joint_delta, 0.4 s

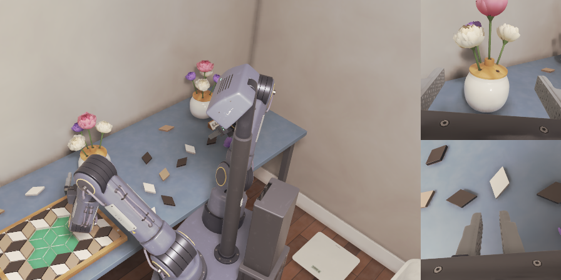R joints 35 0 -35 122 52 44 76, 295 -475 145, 65 9 -76, -7 -98 -18, 20. L joints -9 43 -21 116 118 74 16, 539 55 195, 61 -79 0, -79 -61 0, 110. Torso joints 506. Base. Camera -371 874 1322, 35 -70 -63, -87 -49 6

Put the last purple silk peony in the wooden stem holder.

R541531458387244506674520 L500500500500500499500500 B500500500
